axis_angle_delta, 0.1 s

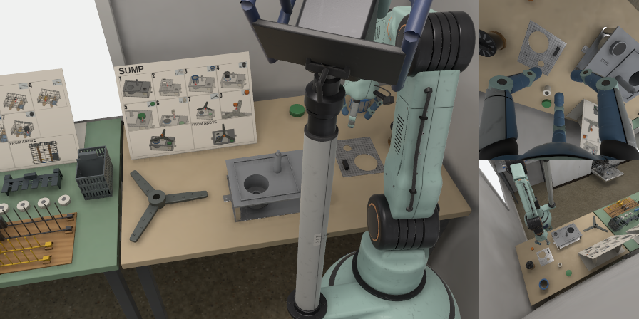R 368 -49 217, 0 1 -100, 2 100 1, 50, tips 0 -40 147, 25 15 147, -25 15 147. Base. Camera -504 406 1066, 67 -10 -74, -17 -99 -2

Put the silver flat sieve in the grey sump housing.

position: 0.1 -0.3 -3.7; rotation: -0.70 0.12 -0.71 0.7; gripper: 3.7; thumb: 0.0 1.2 0.0; index: -0.4 -0.2 0.0; middle: 0.4 -0.2 0.0
base: 0.0 0.0 0.0
